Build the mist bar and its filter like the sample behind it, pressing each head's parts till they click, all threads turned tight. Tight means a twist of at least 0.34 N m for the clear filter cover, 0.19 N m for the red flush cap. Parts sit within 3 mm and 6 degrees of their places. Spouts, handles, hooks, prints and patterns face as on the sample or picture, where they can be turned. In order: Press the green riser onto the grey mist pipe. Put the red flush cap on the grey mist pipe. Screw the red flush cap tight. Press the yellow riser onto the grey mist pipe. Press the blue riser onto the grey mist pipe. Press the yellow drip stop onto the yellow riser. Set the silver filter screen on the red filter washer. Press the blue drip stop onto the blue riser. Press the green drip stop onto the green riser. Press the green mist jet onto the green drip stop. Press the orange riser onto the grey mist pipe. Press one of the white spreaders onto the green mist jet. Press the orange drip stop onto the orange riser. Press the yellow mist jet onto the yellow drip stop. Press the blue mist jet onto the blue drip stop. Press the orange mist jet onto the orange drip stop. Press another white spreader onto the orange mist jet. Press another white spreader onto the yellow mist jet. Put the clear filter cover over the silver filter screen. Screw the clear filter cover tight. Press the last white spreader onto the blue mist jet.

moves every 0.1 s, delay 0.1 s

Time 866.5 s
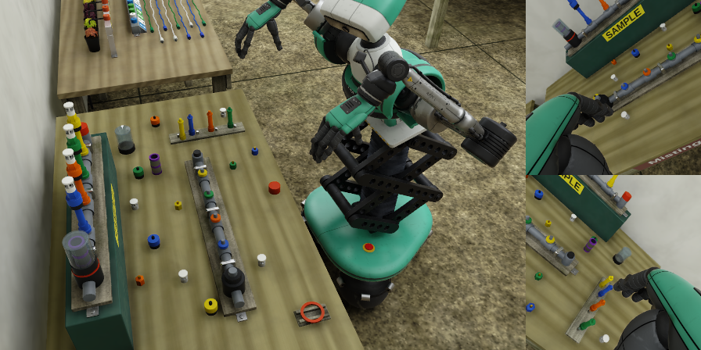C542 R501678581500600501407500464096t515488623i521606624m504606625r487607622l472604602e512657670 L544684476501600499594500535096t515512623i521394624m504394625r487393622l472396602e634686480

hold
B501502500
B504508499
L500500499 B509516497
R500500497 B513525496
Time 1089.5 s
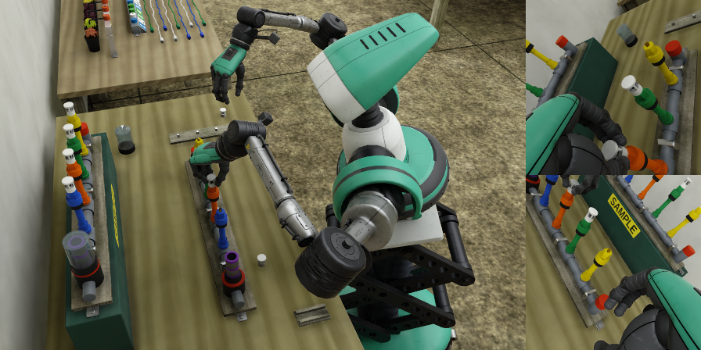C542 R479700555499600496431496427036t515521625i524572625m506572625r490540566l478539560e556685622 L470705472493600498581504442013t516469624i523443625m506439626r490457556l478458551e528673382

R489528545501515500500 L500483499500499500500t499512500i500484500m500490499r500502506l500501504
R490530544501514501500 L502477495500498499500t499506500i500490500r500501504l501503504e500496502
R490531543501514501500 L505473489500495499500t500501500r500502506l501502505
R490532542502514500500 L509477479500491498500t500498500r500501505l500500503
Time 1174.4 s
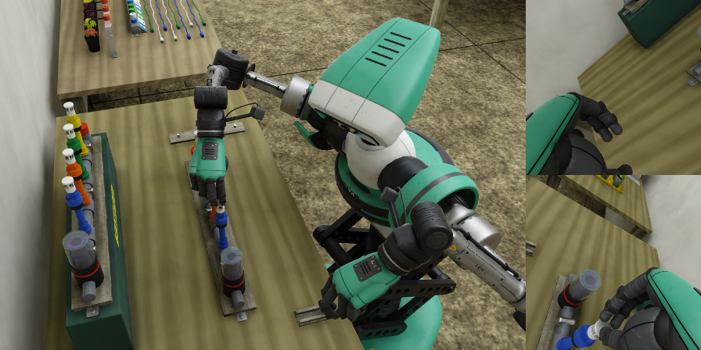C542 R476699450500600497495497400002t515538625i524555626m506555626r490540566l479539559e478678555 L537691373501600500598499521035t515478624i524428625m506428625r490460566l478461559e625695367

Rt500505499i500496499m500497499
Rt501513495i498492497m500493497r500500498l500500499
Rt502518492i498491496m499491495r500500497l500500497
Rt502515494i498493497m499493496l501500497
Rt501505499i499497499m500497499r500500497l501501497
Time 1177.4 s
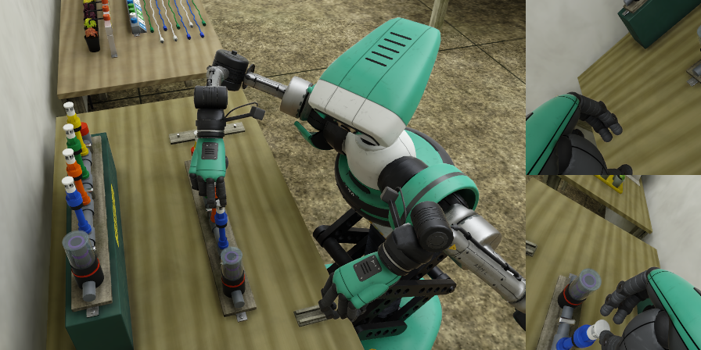C542 R476699450500600497495497400021t514529623i526565626m505565625r490541564l479539558e478678555 L537691373501600500598499521035t515478624i524428625m506428625r490460566l478461559e625695367

Ri498504499
Rt501499500i498501499r500500501
hold
Rt501501500
Rt501501501i499499500
hold
Ri499500500
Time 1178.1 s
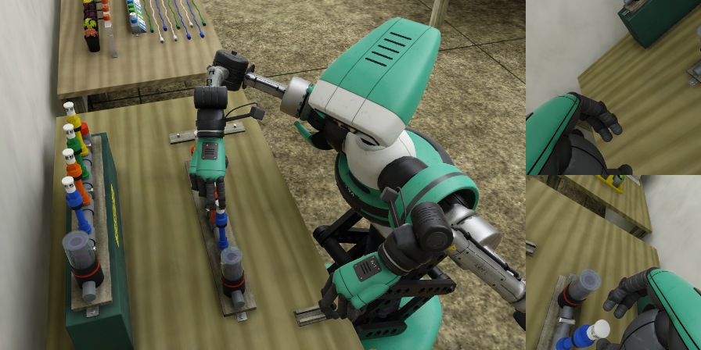C542 R476699450500600497495497400031t514524624i524570626m506570626r490540566l478539559e478678555 L537691373501600500598499521035t515478624i524428625m506428625r490460566l478461559e625695367

hold
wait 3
R500507500t500505500i500494500m501495500
R500514499
R500517499t500505500i500494500m500494500e500503504
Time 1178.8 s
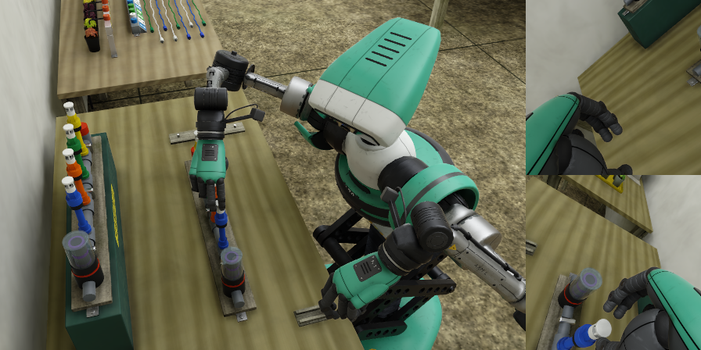C542 R476701450500600498496498400027t515526625i524567626m506568626r490540566l478539559e478679555 L537691373501600500598499521035t515478624i524428625m506428625r490460566l478461559e625695367

R500514499t500505500i500493500m500494500
Rt501500500i500494500m500494500
R500502500t500498500i500493500m500494500
Ri500493500m500494500
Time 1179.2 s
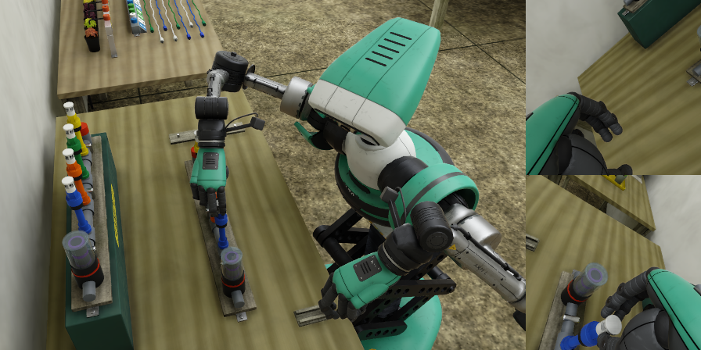C542 R476705450500600497496497400016t515529625i524559626m506561626r490540566l478539560e478680556 L537691373501600500598499521035t515478624i524428625m506428625r490460566l478461559e625695367

Ri500493500m500494500
Ri500493500m500494500
Ri500498499m500494500
Rt501510498i498493497m500496497r500500499l501500499
